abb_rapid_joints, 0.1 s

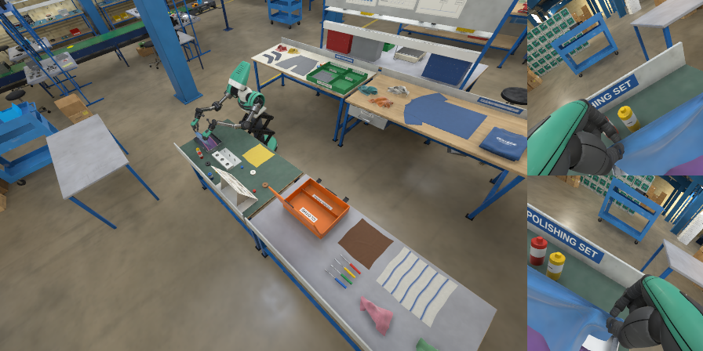R joints 67 16 -31 76 28 -74 28, 713 -104 148, 15 18 -97, 99 3 15, 0, tips 16 46 122, 16 62 124, 6 45 62, -10 43 56, -22 42 51. L joints 69 16 -35 74 30 -73 31, 718 97 146, 15 -17 -97, -99 3 -16, 0, tips 16 -44 122, 16 -58 124, 7 -45 62, -10 -43 56, -22 -42 51. Torso joints 198. Base. Camera 1298 1945 1656, -35 -53 -78, -74 66 -12
T_ROB_R: MoveAbsJ [67.1,15.6,-31.3,76.5,28.1,-74.3,28.5], vmax, fine, tool0;
T_ROB_R: g_MoveTo 0.0;
T_ROB_R: Set_thumb [15.9,45.8,122.3];
T_ROB_R: Set_index [15.8,61.7,124.0];
T_ROB_R: Set_middle [6.4,44.8,62.5];
T_ROB_R: Set_ring [-10.1,43.4,55.8];
T_ROB_R: Set_little [-21.9,41.6,51.1];
T_ROB_L: MoveAbsJ [69.4,16.4,-35.3,74.5,29.5,-72.6,30.8], vmax, fine, tool0;
T_ROB_L: g_MoveTo 0.0;
T_ROB_L: Set_thumb [15.6,-44.2,121.8];
T_ROB_L: Set_index [15.9,-58.4,123.9];
T_ROB_L: Set_middle [6.6,-44.8,62.4];
T_ROB_L: Set_ring [-10.1,-42.8,55.9];
T_ROB_L: Set_little [-21.8,-41.6,51.0];
Set_torso [197.9];
Set_base [0.0,0.0,0.0];

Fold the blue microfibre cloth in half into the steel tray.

T_ROB_R: MoveAbsJ [67.9,16.0,-30.8,78.6,27.6,-75.2,28.9], vmax, fine, tool0;
T_ROB_R: Set_thumb [16.2,48.0,121.4];
T_ROB_R: Set_index [16.3,59.3,123.6];
T_ROB_R: Set_middle [6.4,44.6,63.2];
T_ROB_R: Set_ring [-10.4,42.9,55.8];
T_ROB_R: Set_little [-21.2,40.8,51.4];
T_ROB_L: MoveAbsJ [70.1,16.8,-34.8,76.7,29.0,-73.6,31.2], vmax, fine, tool0;
T_ROB_L: Set_thumb [17.3,-55.7,117.1];
T_ROB_L: Set_index [18.5,-44.1,118.3];
T_ROB_L: Set_middle [6.5,-44.8,62.9];
T_ROB_L: Set_ring [-10.0,-42.5,55.9];
T_ROB_L: Set_little [-21.3,-41.0,51.3];
Set_base [0.0,-0.1,0.0];
